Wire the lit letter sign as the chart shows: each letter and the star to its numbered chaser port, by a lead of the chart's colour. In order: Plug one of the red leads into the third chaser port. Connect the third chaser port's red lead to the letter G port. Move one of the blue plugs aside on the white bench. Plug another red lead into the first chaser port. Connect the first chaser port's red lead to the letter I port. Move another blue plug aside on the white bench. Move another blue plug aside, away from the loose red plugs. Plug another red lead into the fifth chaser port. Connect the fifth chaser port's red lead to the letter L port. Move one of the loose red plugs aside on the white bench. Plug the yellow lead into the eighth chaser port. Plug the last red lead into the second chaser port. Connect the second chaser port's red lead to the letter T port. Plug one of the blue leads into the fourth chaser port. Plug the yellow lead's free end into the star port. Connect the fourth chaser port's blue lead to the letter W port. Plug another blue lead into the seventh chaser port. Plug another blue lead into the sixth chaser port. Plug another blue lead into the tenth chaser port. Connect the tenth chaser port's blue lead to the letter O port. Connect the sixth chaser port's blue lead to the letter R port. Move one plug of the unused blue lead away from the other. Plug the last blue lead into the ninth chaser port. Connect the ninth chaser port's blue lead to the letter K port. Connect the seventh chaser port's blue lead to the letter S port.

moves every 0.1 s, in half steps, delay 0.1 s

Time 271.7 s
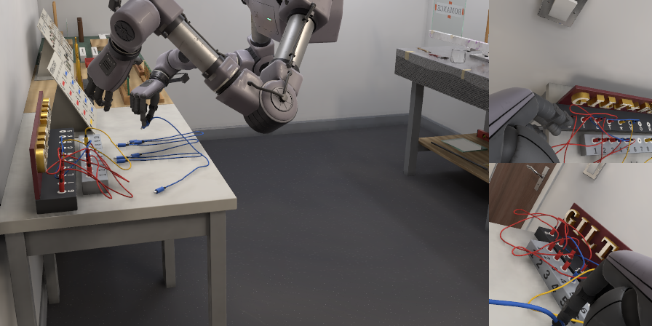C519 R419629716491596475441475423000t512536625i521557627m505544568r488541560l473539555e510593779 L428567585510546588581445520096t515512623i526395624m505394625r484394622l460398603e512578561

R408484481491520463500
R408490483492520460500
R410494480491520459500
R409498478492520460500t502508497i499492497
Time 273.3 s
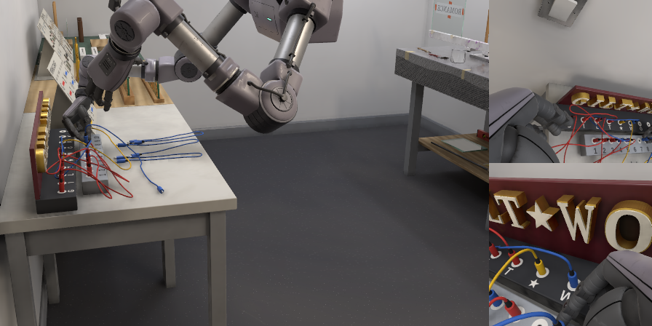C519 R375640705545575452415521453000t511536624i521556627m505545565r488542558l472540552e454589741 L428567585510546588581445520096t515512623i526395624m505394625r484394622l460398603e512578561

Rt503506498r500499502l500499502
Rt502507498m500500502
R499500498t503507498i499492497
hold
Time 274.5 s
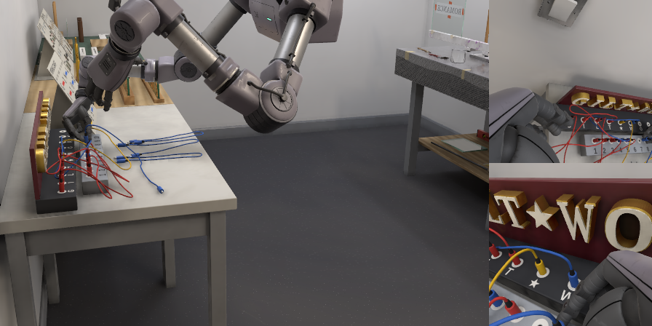C519 R375640705546574451415521452000t513535625i521556626m505544568r488541560l473539554e453589741 L428567585510546588581445520096t515512623i526395624m505394625r484394622l460398603e512578561

R501510502r500501498
R500510500i499489496m500500498l500501498
R500508500t503511497
R502508499
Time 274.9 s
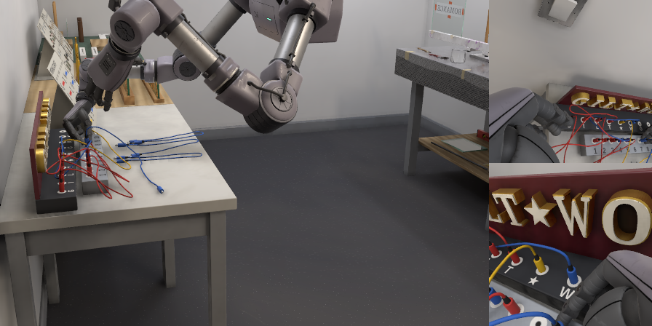C519 R375642705546573449415520452000t512535625i521556627m505544566r488542558l472540553e453588741 L428567585510546588581445520096t515512623i526395624m505394625r484394622l460398603e512578561

R503510501
R504512500t503512496i499488495m500501499r500500499
R506512500t504514496i499486495l500500499
Rt504516495i499485494m500501499r500501499
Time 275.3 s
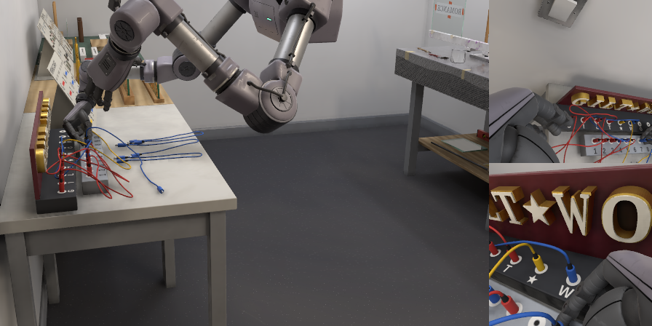C519 R375643705546573449415520452000t513535625i521555626m505544565r488542558l472540552e452588741 L428567585510546588581445520096t515512623i526395624m505394625r484394622l460398603e512578561

Rt504518494i499484493m500500499r500501499
Rt504519494i499482493
Rt504520493i499482492
R504508500
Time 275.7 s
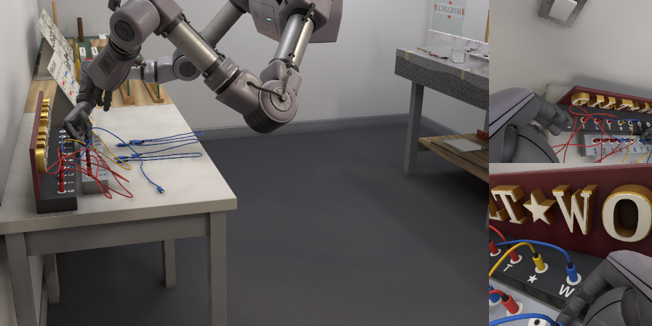C519 R375644705546573449415520452000t513535625i521555626m505545563r488543556l472540551e453588741 L428567585510546588581445520096t515512623i526395624m505394625r484394622l460398603e512578561

R504506500t504515495i499488494m500499502r500499502l500500501
R503504501t503505498i500499498m500499507r500499505l500499504
R502498499t503498500i501505500m500499509r500497507l500500506
R500488500t503497500i501506500r500498507l501498506
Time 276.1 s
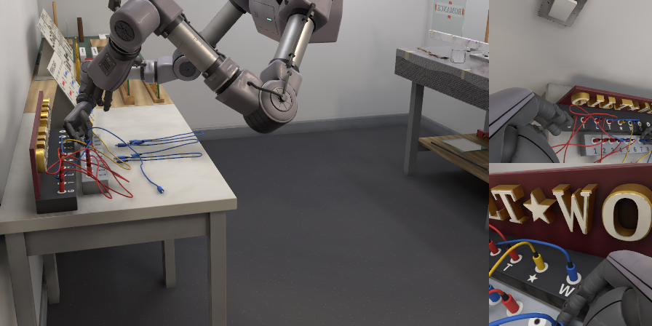C519 R375644705546573449415520452000t512535625i521556626m505544566r488542559l472539553e453588741 L428567585510546588581445520096t515512623i526395624m505394625r484394622l460398603e512578561

R501478497502500499500m500500505l500499504
R503472497504500499500t501498500l500499502
R503482497503500497500t500499500m500500501r500500501
Ri500499500
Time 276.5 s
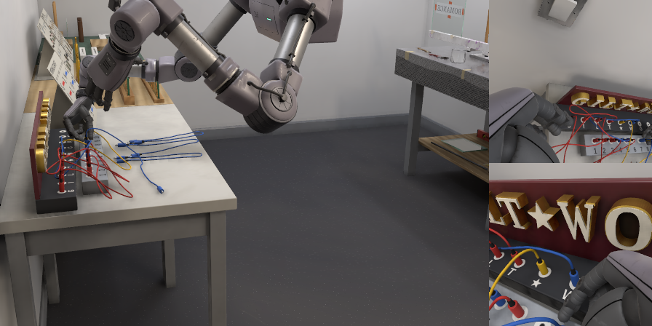C519 R376639705546573450415522452006t515532625i522561626m505543574r489540565l473538559e454589741 L428567585510546588581445520096t515512623i526395624m505394625r484394622l460398603e512578561

Rt500501500
hold
Rt500502500i500498500
R502498499t500505500i500495500
R501498497t500509497i499492497m500500499r500500499
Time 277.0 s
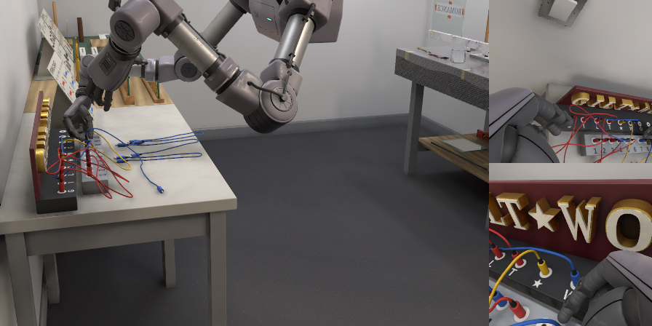C519 R376639705547573450415522452003t515533625i522560626m505543574r489540566l473538559e454589741 L428567585510546588581445520096t515512623i526395624m505394625r484394622l460398603e512578561

Rt500501500i500499500m500500501r500500501
Rt500502499i500498499m500500501r500500501
R500498500t501512497i499488496m500500498r500500498l500500499
R500500500t502522491i498479490l500500497
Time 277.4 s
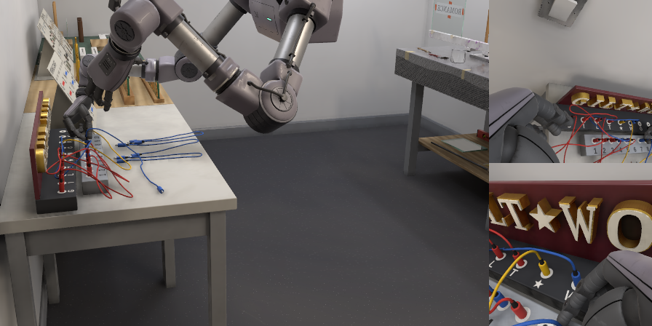C519 R376639704547573450415522452000t515537624i521555625m505543575r489540566l473538559e454589741 L428567585510546588581445520096t515512623i526395624m505394625r484394622l460398603e512578561

R501506502t503524489i498477488m500500497r500500497
R501512504t503520492i498481491m500500497r500500497l500500498
R505516502t504516494i499484493m500500497r500500497l500500498
R509518501t504514495i499486494m500500497r500500497l500500498
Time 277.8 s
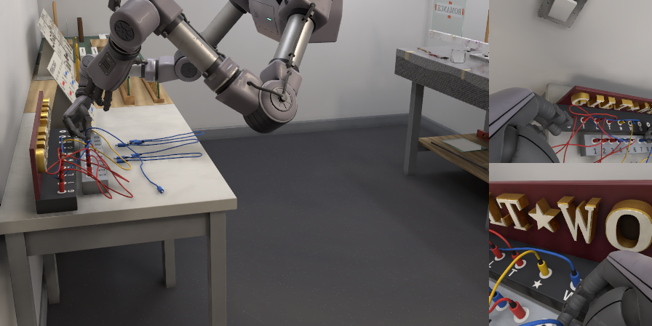C519 R375639705547573450415522452000t513540623i521553624m505543570r489540562l473538556e454589741 L428567586510546588581445520096t515512623i526395624m505394625r484394622l460398603e512578561

R511522500t503512496i499488495m500500497r500500497l500500498
R511524502t502510497i499491496m500500497l500501498
R511522502t502508497i499493497m500500497r500501497l500501498
R513524501t502507498i500494498m500500497l500501498
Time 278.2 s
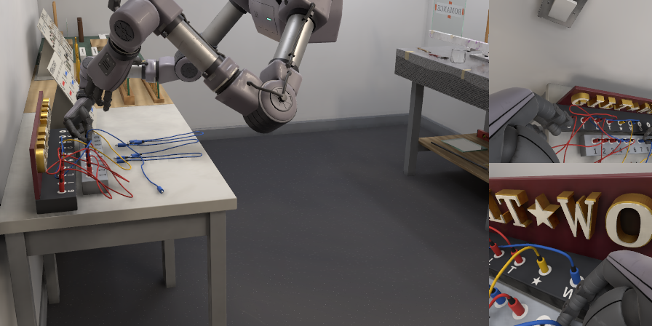C519 R376641705547573450415522452000t514538624i521553624m505544567r489540559l473538554e454589741 L428567585510546588581445520096t515512623i526395624m505394625r484394622l460398603e512578561

R515526501
R515528501t501511497i499491497m500501498r500501499l500501499
Rt501512496i499490496
R518528502i499491496m500501499r500502499l500501499
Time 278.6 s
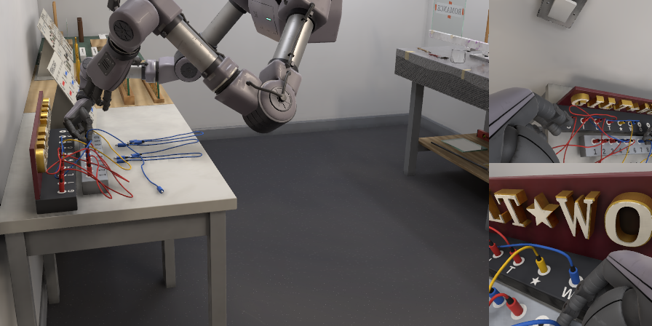C519 R375641705546573450415521452000t516537624i521552624m505544563r488542556l472540552e454589741 L427567585509546588581445520096t515512623i526395624m505394625r484394622l460398603e512578561

Rt501511497i500493497
hold
R517526500i499492497
R511514500t500507498i500497499m500499502r500499502l500499502
R502500499t499498500i500505501m500499506r500499505l500499504
R492488507503498501500t500492500i501511501m500498508r500496508l501497506
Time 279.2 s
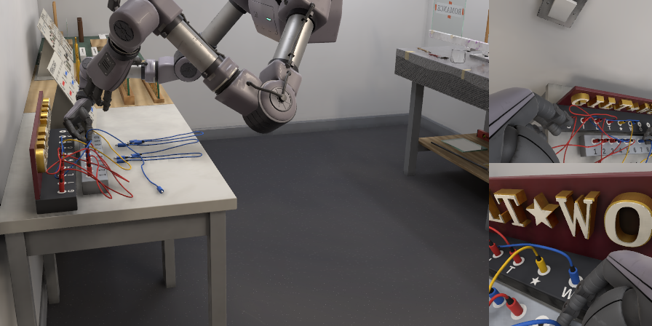C519 R376641705547573450415522452000t515537624i521553624m505544564r488543557l472540552e454589741 L428567585510546588581445520096t515512623i526395624m505394625r484394622l460398603e512578561

R485476516502492506500t500491500i501511501m500499508r500498507l501498506
R482458520503482514500m500500506r500499505l500499505
R486444514506472521500t500498500i500502500m500501503
R500440504506462528500
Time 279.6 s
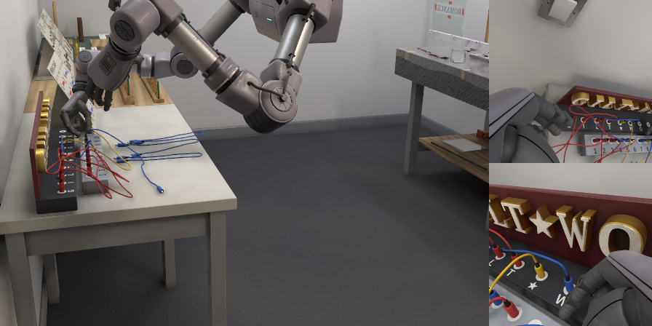C519 R373635708546577456418517445010t515528624i522565625m505543574r489540565l473537559e451586742 L428567586510546588581445520096t515512623i526395624m505394625r484394622l460398603e512578561

R515438499505454532500
R539450501506450534500
R559462504506448534500
R575476507504450533500
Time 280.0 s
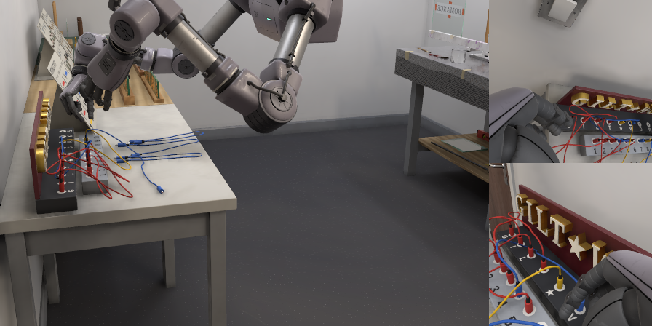C519 R377624709538589474438503422010t515529624i522564625m505544574r489540566l473537560e452587744 L428567585510546588581445520096t515512623i526395624m505394625r484394622l460398603e512578561

R581482506503448531500
R586488509500448530500
R588490508500450528500
R593494509500450528500
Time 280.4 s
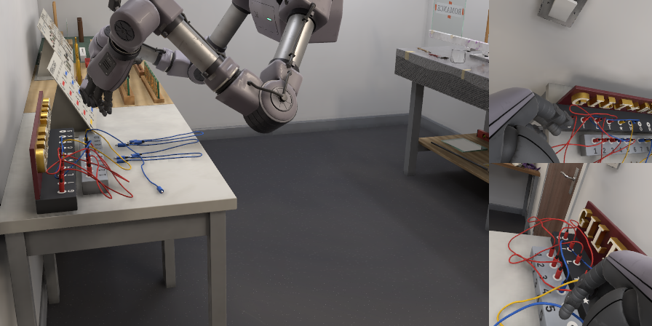C519 R393620711522597487470494405010t515529624i522564625m505544574r489540566l473537560e463593752 L428567585510546588581445520096t515512623i526395624m505394625r484394622l460398603e512578561

R595496510498450529500
R596500512497450527500
R597502514495450527500
R594504512494450525500
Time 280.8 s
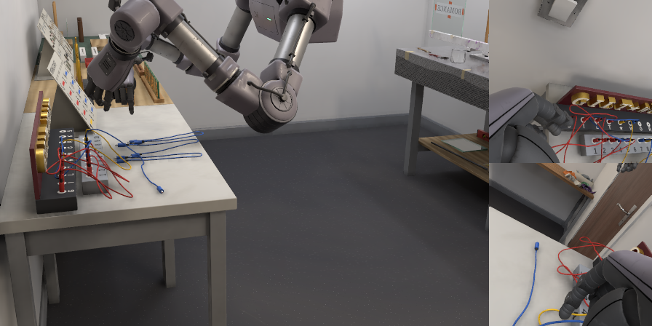C519 R412619714505600492507491401010t515529624i522564625m505544574r489540566l473537560e477596763 L428567585510546588581445520096t515512623i526395624m505394625r484394622l460398603e512578561

R595508514493450526500
R590512514492450524500
R587518515490448525500
R584524514488448526500
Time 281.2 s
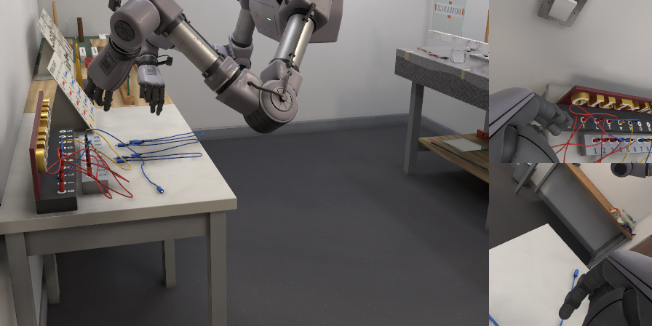C519 R431621716488598486544492411010t515529624i522564625m505544574r489540566l473537560e491592778 L428567585510546588581445520096t515512623i526395624m505394625r484394622l460398603e512578561

R580530513487448524500
R576540515486446524500
R564548513485448523500
R554556512485450523500
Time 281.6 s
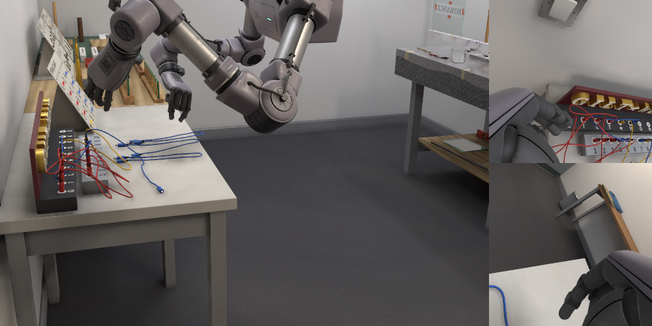C519 R446628718478593470575497434010t515529624i522564625m505544574r489540566l473537560e502585788 L428567585510546588581445520096t515512623i526395624m505394625r484394622l460398603e512578561

R542562510484454521500
R531564508485460518500
R522562507488466515500
R512554504491474512500
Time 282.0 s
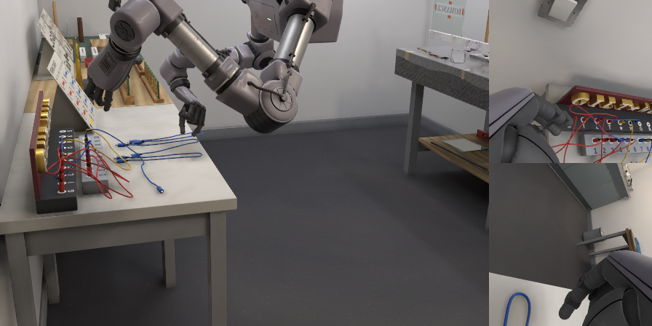C519 R454640720477586454592503461010t515529624i522564625m505544574r489540566l473537560e512588785 L428567585510546588581445520096t515512623i526395624m505394625r484394622l460398603e512578561

R506550504493480509500
R501544502495488504500
R500542500
R499534498
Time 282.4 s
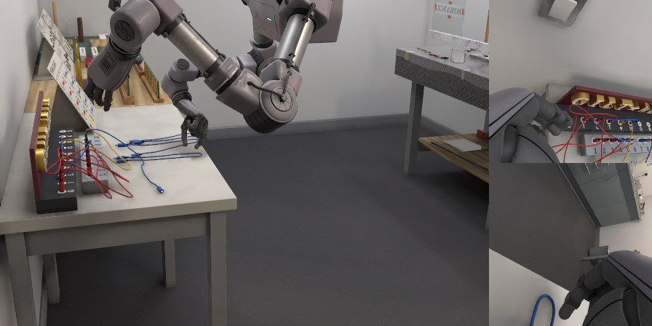C519 R456650720479582446596506473010t515529624i522564625m505544574r489540566l473537560e515593777 L428567586510546588581445520096t515512623i526395624m505394625r484394622l460398603e512578561

R501526497
R504514488
R509504471
R514504452
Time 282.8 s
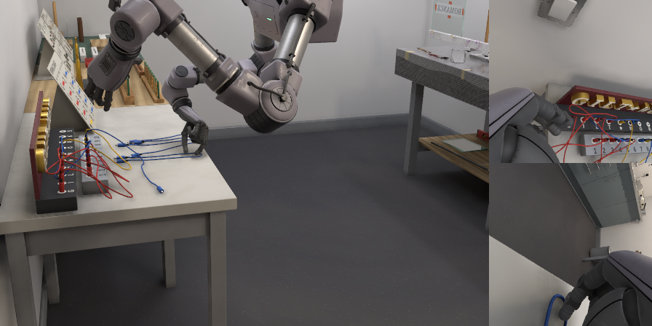C519 R456654719480582447596506473010t515529624i522563625m505544574r489540566l473537560e516597772 L428567586510546588581445520096t515512623i526395624m505394625r484394622l460398603e512578561

R522504443i500503501
R531502444i501505502
R542502451
R552502468i501507502
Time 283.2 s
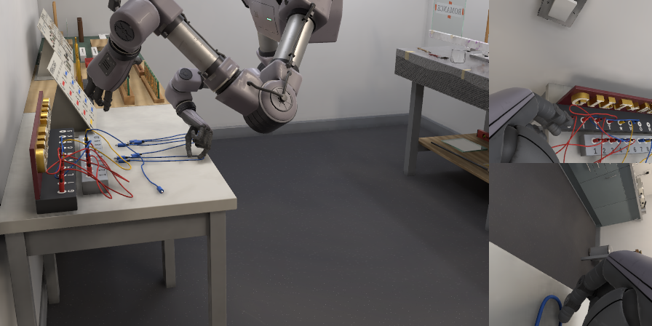C519 R461655708479582447596506473008t515529624i522560624m505544574r489540566l473537560e522602759 L428567586510546588581445520096t515512623i526395624m505394625r484394622l460398603e512578561

R559504491i501508502
R554508520i501509503
R544510544i501509503
R533514560i501511503
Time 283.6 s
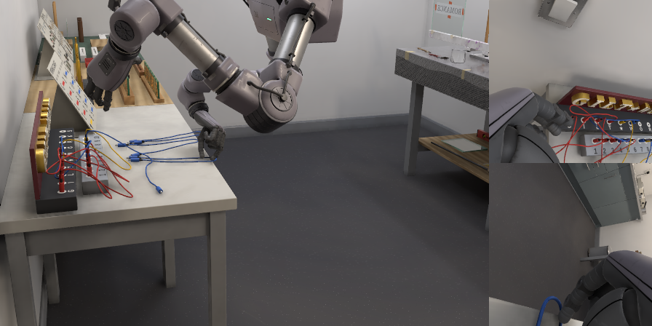C519 R471655707479582446596506472009t515529624i522562625m505544574r489540566l473537560e532601755 L428567585510546588581445520096t515512623i526395624m505394625r484394622l460398603e512578561

R523510564i500502500
R521508563i500497499
R525508563i499495499
R528508564t505501501
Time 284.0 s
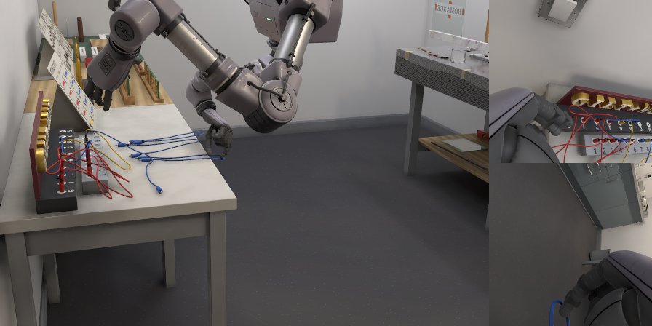C519 R476657720479582447596507473012t511528624i522567626m505544574r489540566l473537560e534591773 L428567585510546588581445520096t515512623i526395624m505394625r484394622l460398603e512578561

R527506561i500498499
R524504555t501500500
R525504550t499500500
R522502543
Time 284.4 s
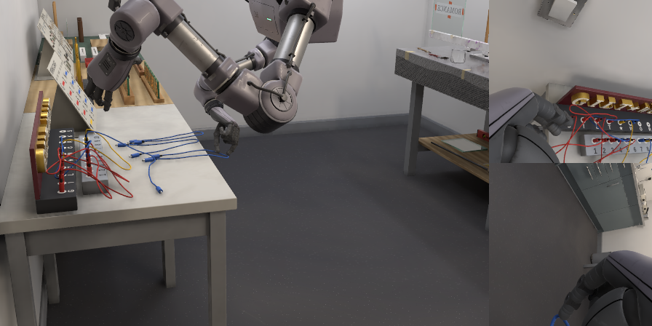C519 R482658732479582447596506472010t516529625i522564625m505544574r489540566l473537560e532579790 L428567585510546588581445520096t515512623i526395624m505394625r484394622l460398603e512578561

R517500534
R504486516500502500500
R491472499498506501500
R472464482496512500500
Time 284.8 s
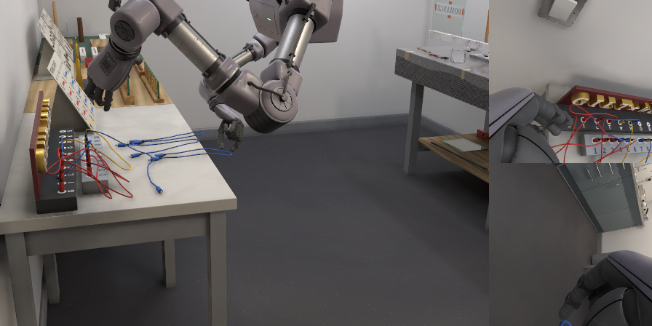C519 R484657738479582447596506471010t515529625i522564625m505544574r489540566l473537560e528569799 L428567585510546588581445520096t515512623i526395624m505394625r484394622l460398603e512578561

R459462468493520498500
R443468455489528498500
R433474446486536497500
R429484441486540497500
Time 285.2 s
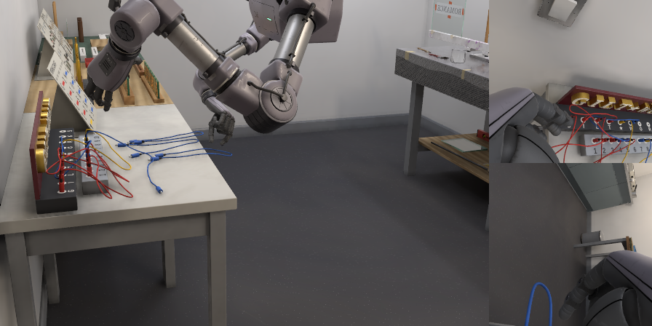C519 R474649731471579447590503456010t515529625i522564625m505544574r489540566l473537560e522565803 L428567586510546588581445520096t515512623i526395624m505394625r484394622l460398603e512578561

R427490440484544497500
R425496440482546498500
R424498445482548496500
R429502452482550496500
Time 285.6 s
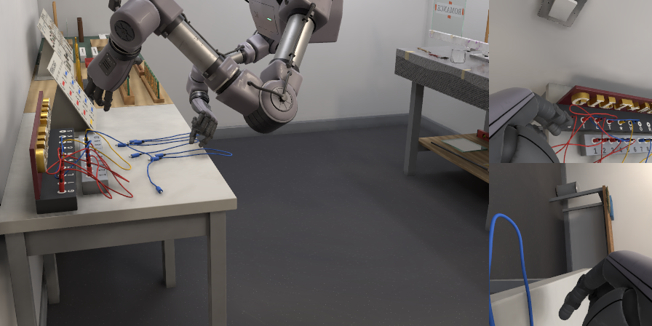C519 R458647719457575449572494430010t515529625i522564625m505544574r489540566l473537560e523575796 L428567585510546588581445520096t515512623i526395624m505394625r484394622l460398603e512578561

R433504456484550497500
R438506465484548497500
R444506469484544497500
R454508479487538499500
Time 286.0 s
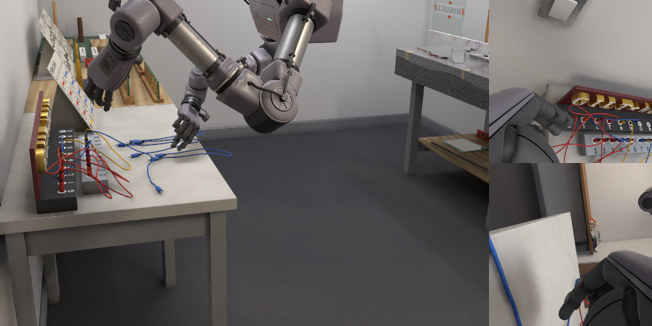C519 R444648710443570458543483412010t515529625i522564625m505544574r489540566l473537560e527586783 L428567585510546588581445520096t515512623i526395624m505394625r484394622l460398603e512578561

R467506485491530499500
R483504494496518500500
R493502498
hold
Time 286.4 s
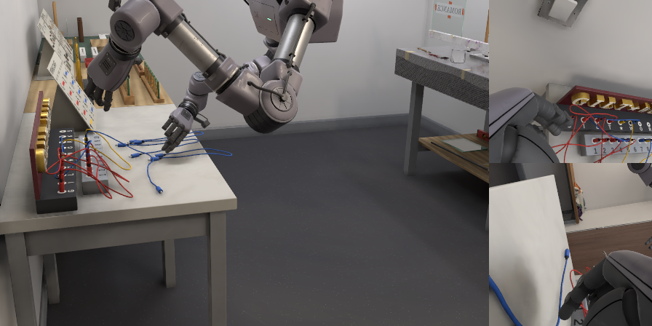C519 R437649708436569465526477406010t515529625i522564625m505544574r489540566l473537560e530592775 L428567585510546588581445520096t515512623i526395624m505394625r484394622l460398603e512578561

hold
R492502496497508499500
R485504495496514500500
R490504495496510500500
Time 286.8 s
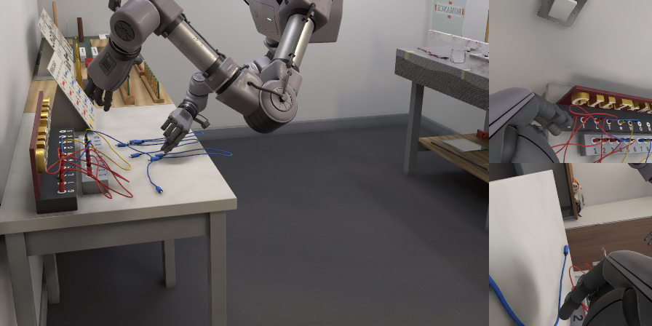C519 R436649708435569466523476406010t515529625i522564625m505544574r489540566l473537560e531592774 L428567586510546588581445520096t515512623i526395624m505394625r484394622l460398603e512578561

hold
R498500501
hold
hold
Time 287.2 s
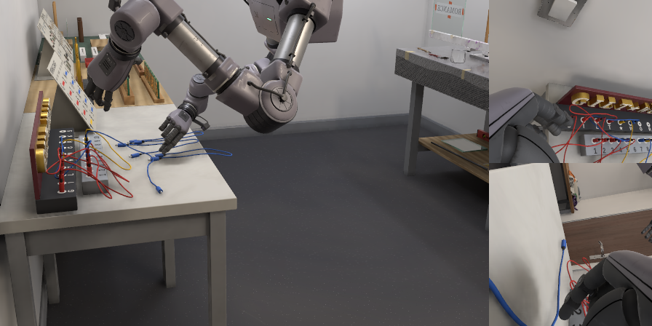C519 R435649707435568467520474406010t515529625i522564625m505544574r489540566l473537560e531593772 L428567586510546588581445520096t515512623i526395624m505394625r484394622l460398603e512578561

R492510496
R485520495
R481524490
R482526492
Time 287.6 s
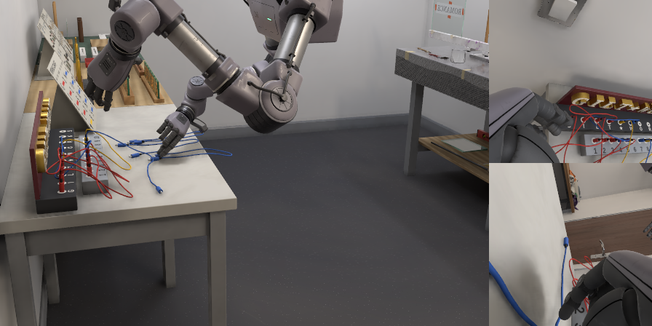C519 R434651707435568467520474406010t515529625i522564625m505544574r489540566l473537560e530595770 L428567585510546588581445520096t515512623i526395624m505394625r484394622l460398603e512578561

R485522493
R488518496
R493514498
Rt504497500
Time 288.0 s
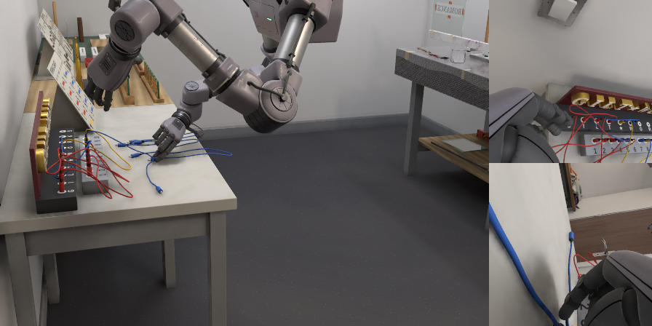C519 R430655705434568467521474406008t512531624i522564625m505544574r489540566l473537560e527598766 L428567586510546588581445520096t515512623i526395624m505394625r484394622l460398603e512578561

Rt505496501
Rt506495501
Rt506496501
Rt504501501i500497500
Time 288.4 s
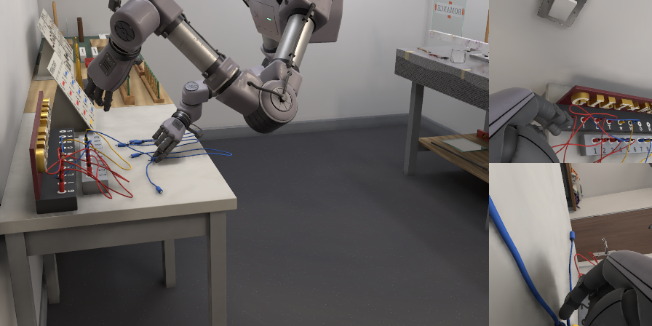C519 R430656705434568468521475405007t512532623i522564625m505544574r489540566l473537560e527598766 L428567586510546588581445520096t515512623i526395624m505394625r484394622l460398603e512578561

Ri500496500
Ri500496500
Rt504502501i500495500
Rt503503501i499495500
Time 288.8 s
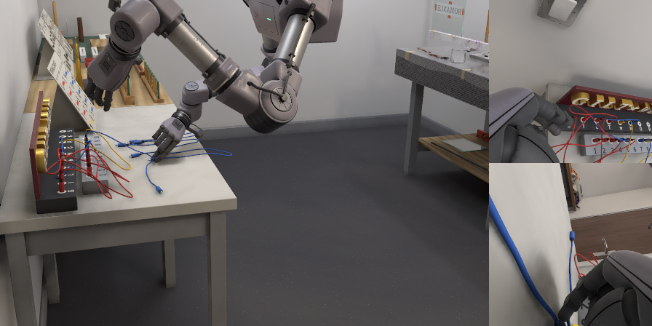C519 R430656705434568468520475405005t512533624i522562626m505544574r489540566l473537560e527598766 L428567586510546588581445520096t515512623i526395624m505394625r484394622l460398603e512578561

Rt503504501i499494500
R499508498t503505500i499492499
Rt503506500i499492499
R503506501502502499500t503504499i499494498
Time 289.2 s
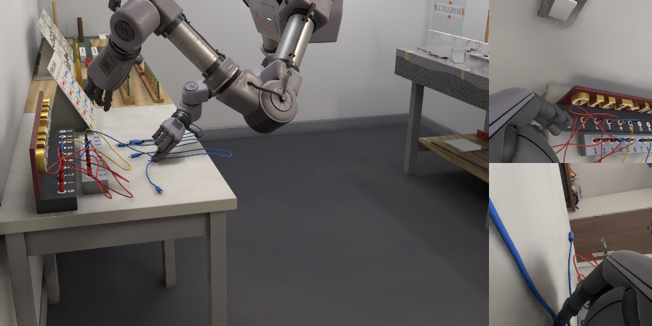C519 R430655705434568467521474406001t512535625i521559627m505544574r489540566l473537560e527598766 L428567585510546588581445520096t515512623i526395624m505394625r484394622l460398603e512578561

R505502502t503508497i499490496m500500498r500500499l500500498
R516498503t503511496i499486494m500500497r500500497
R529492504t503512496i499485494m500500497l500500497
R539480503t502509497i499491496m500500497r500500497
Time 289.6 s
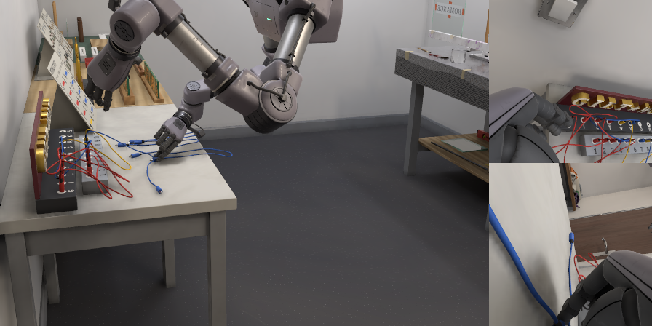C519 R432655705434568468520475405000t512536624i521556626m505544572r489540564l473537558e528598766 L428567585510546588581445520096t515512623i526395624m505394625r484394622l460398603e512578561

R544470497t503506499i500494498m500500497r500500497l500500498
R531478497m500500497l500500498
R515490499m500500497r500501498
Rt502507498l500501498
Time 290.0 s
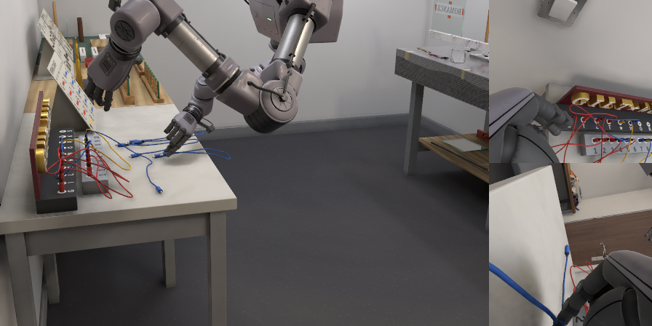C519 R440651705434568468520475405000t513535625i521557626m505544568r489540560l473537555e535594768 L428567585510546588581445520096t515512623i526395624m505394625r484394622l460398603e512578561

hold
Rl500501499
R508500493497498497500t501506498
R518498480492498490500i499494498m500500501l500500501
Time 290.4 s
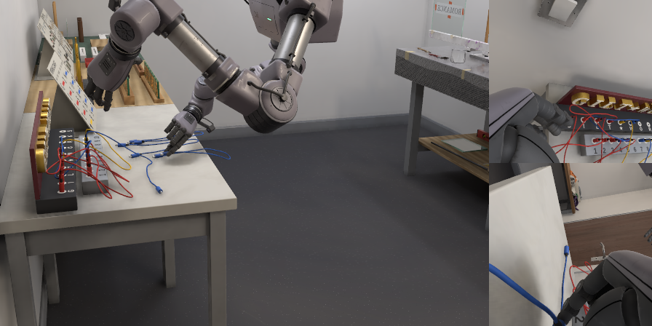C519 R440650705434568468520475405000t513536625i521557626m505544567r488541560l473539554e536594769 L428567585510546588581445520096t515512623i526395624m505394625r484394622l460398603e512578561

R531494467486498484500r500500501
R539492456482496479500t502505499
R541484442476496475500
R536474429468496471500
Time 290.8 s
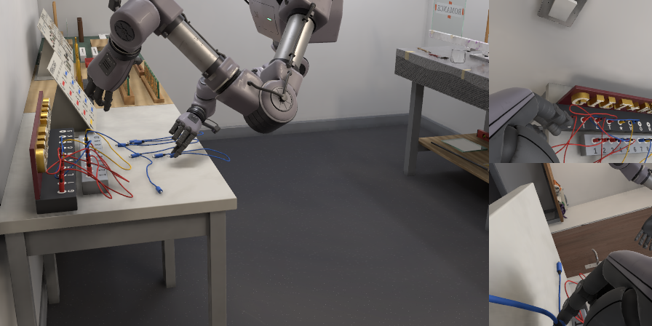C519 R447649697444572459518462409000t512536624i521557626m505544567r488541560l473539555e538594765 L428567586510546588581445520096t515512623i526395624m505394625r484394622l460398603e512578561

R518466421466496470500
R497458418464496471500t502507498
R470452419466496476500i500493498r500500499
R448450428472496482500i500494498
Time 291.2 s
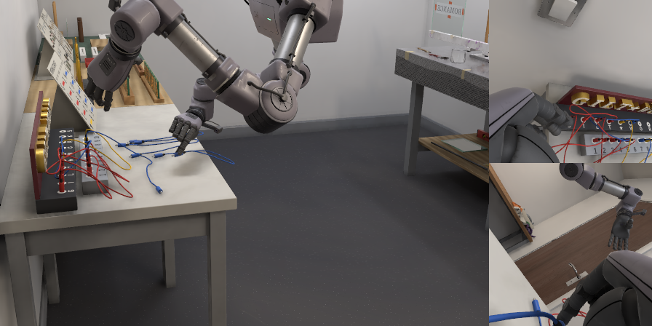C519 R450642680459569440510438422000t512536624i521557626m505544567r488541560l473539555e538599754 L428567585510546588581445520096t515512623i526395624m505394625r484394622l460398603e512578561

R428448437478496487500t501505499
R417450447481496490500
R406454464488496491500r500500501
R401460481497498492500t502506498
